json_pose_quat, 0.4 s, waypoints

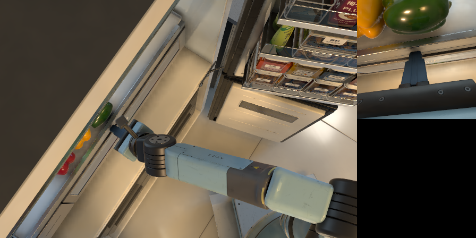R 562 558 -11, 50 50 -71, 71 -70 0, 0. Camera 333 427 1182, 19 -4 -98, -20 -98 0
{"arm": {"position": [0.562, 0.558, -0.011], "rotation": [0.145, -0.854, -0.356, -0.351], "gripper": 0.000}}

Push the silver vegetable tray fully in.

{"arm": {"position": [0.547, 0.545, 0.002], "rotation": [0.145, -0.857, -0.356, -0.344], "gripper": 0.040}}
